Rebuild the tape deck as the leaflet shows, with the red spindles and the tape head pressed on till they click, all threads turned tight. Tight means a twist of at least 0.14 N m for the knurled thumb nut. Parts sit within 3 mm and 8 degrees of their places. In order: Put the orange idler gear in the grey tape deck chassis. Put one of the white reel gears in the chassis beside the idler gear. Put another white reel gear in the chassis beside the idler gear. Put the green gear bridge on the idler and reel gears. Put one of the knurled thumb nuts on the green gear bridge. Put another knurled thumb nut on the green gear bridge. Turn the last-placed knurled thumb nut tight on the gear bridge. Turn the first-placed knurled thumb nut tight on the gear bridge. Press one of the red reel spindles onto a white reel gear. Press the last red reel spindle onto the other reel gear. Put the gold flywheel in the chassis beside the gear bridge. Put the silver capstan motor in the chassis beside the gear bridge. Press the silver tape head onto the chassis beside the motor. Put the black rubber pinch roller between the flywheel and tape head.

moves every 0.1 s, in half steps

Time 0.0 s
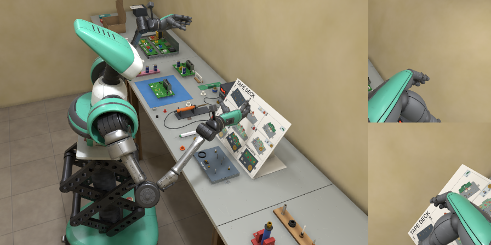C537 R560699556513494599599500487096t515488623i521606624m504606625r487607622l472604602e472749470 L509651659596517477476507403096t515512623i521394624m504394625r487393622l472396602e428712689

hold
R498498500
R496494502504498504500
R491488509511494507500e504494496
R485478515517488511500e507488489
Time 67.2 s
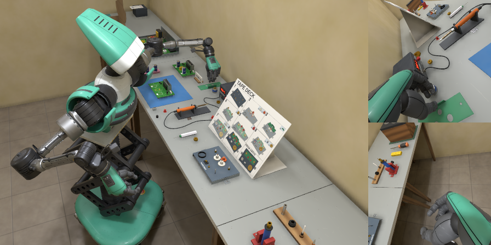C537 R464723459554561558529551419015t515526624i515568625m507544574r490541566l478539559e361722483 L549755708500600500463500593012t515467625i523439625m506439625r490460566l479461560e465704706

hold
hold
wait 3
L502498500
hold
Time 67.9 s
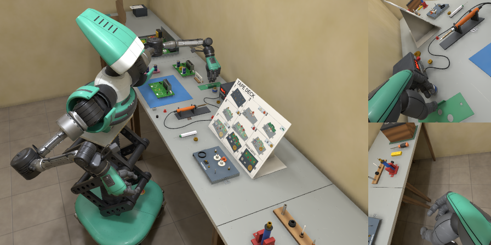C537 R464723459554561558529551419015t515526624i515568625m507544574r490541566l478539559e361722483 L549755708500600500463500593012t515467625i523439625m506439625r490460566l479461560e465704706

hold
hold
L519520508
L536538517
L540550521
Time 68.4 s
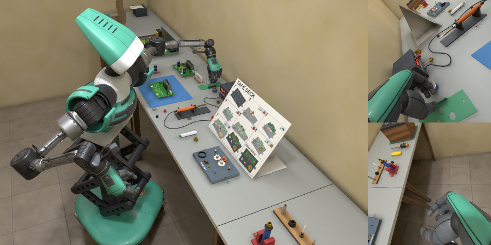C537 R463723459554561558529551419015t515526624i515568625m507544574r490541566l478539559e361722483 L553759709500600499463501593012t515467625i523439625m506439625r490460566l479461560e471702705

L529548515502500500500
L515538509
L504526504
L500516502
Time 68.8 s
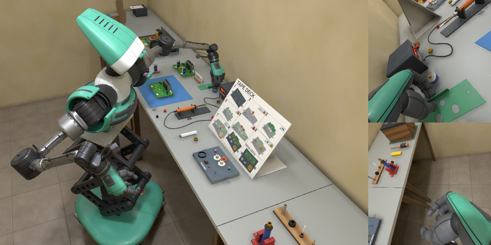C537 R464723459554561558529551419015t515526624i515568625m507544574r490541566l478539559e361722483 L557767711500600500463500593012t515467625i523439625m506439625r490460566l479461560e479699701

L500512500
L500506500
hold
hold
L500500500t499495499i500502500m500502500
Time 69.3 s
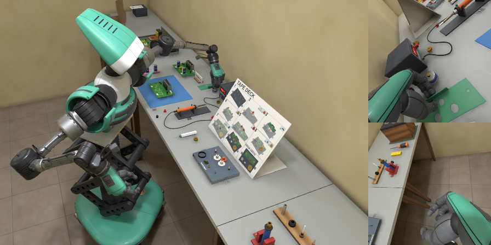C537 R463723459554561558529551419015t515526624i515568625m507544574r490541566l478539559e361722483 L557768711500600500462500593013t516467625i523439625m506439625r490460566l479461560e480699701

L502498500t499493499i500504500m500504500
L502498498i500504500m500504500
Lt500496500i500504500m500504500
Lt500497500i500504500m500504500
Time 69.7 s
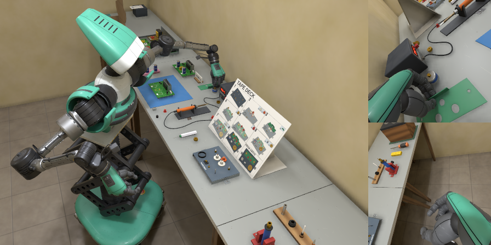C537 R464723459554561558529551419015t515526624i515568625m507544574r490541566l478539559e361722483 L558768711500600500462500593002t515461624i524443625m506443625r490460566l479461560e480699701

L500498500i500504500m500504500
L500494500t500500501i500505500m500505500
L500486500t501499499i500501499m500501499
L500474500t501493498i499502499m500501499r500500498l500500499
